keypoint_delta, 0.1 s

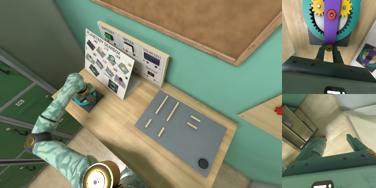R 498 590 -454, 0 100 0, 46 0 -89, 110. L -342 718 325, 0 100 0, 70 0 71, 24. Camera 776, -4 89 45, 100 4 0

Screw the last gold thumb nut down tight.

R499500500501499500501499500 L497503500494501477504501524
